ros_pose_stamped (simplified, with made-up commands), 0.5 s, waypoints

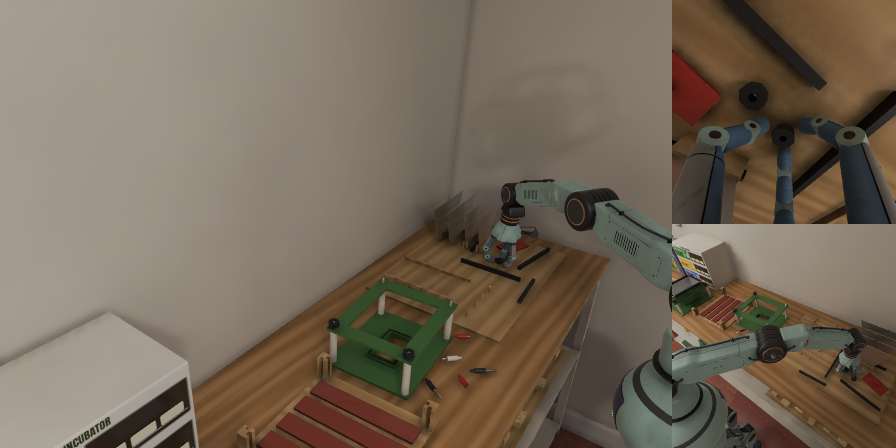R 560 -462 845, 9 -5 -99, 1 100 -5, 38, tips 0 -27 147, 23 13 146, -23 14 147. Base. Camera 65 1156 1739, 53 -73 -44, -80 -60 2
pose: {position: {x: 0.5597, y: -0.4623, z: 0.8449}, orientation: {x: 0.005, y: 0.999, z: -0.026, w: 0.045}}
gripper: {position: 0.0381}
thumb: {thumb_x: 0.0000, thumb_y: -0.0275, thumb_z: 0.1466}
index: {index_x: 0.0232, index_y: 0.0130, index_z: 0.1461}
middle: {middle_x: -0.0234, middle_y: 0.0140, middle_z: 0.1468}
base: {forward: 0.0000, left: 0.0000, turn_left: 0.000}

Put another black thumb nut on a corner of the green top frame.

pose: {position: {x: 0.5597, y: -0.4625, z: 0.8452}, orientation: {x: 0.005, y: 0.999, z: -0.027, w: 0.045}}
gripper: {position: 0.0223}
thumb: {thumb_x: 0.0000, thumb_y: -0.0187, thumb_z: 0.1466}
index: {index_x: 0.0159, index_y: 0.0088, index_z: 0.1470}
middle: {middle_x: -0.0158, middle_y: 0.0091, middle_z: 0.1469}
base: {forward: 0.0000, left: 0.0001, turn_left: 0.000}
